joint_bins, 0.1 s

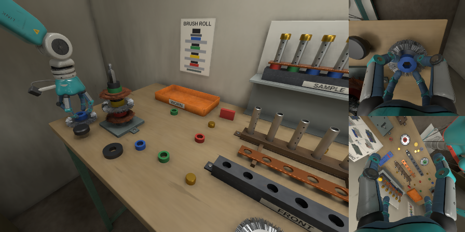R joints 131 73 -84 92 132 -114 -36, 355 -269 558, 0 0 -100, 0 100 0, 126, tips 0 -73 123, 72 0 123, 0 72 123, -72 0 123. L joints 76 80 -119 81 -66 44 127, 412 558 36, 0 -1 -100, -56 83 -1, 40, tips 0 28 122, 28 0 121, 0 -26 122, -27 0 122. Torso joints 539. Base. Head 28 31. Camera 156 42 305, 75 40 -52, 47 -88 0

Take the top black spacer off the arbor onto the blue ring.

128 128 128 128 128 128 128 255 128 128 128 128 128 128 128 128 128 128 128 128 138 136 130 134 125 139 125 82 128 128 128 129 128 128 128 126 128 127 128 128 128 128 128 128 128 128
